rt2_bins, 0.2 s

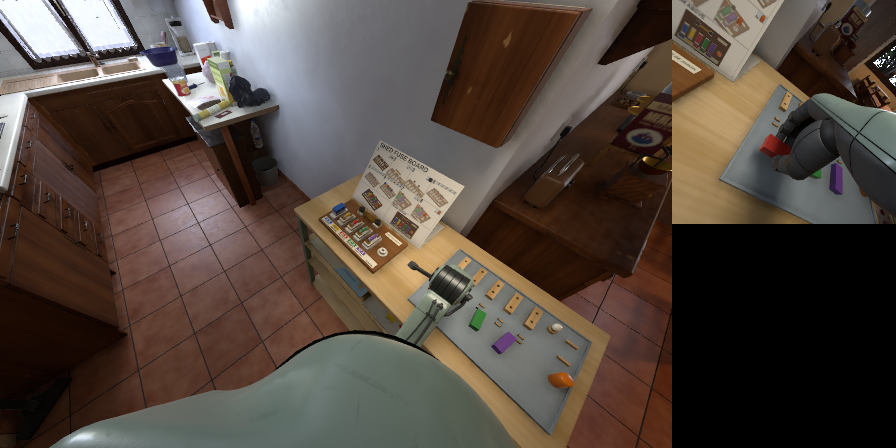R 510 -203 908, -1 -1 -100, 83 -56 0, 21, tips 19 34 149, 30 74 150, 9 74 150, -14 52 67. Base. Camera 104 24 1614, 62 21 -76, 32 -95 0

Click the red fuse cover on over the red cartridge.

0 144 153 130 128 128 156 240 128 128 128 128 128 128 128 128 128 128 128 128 128 128 128
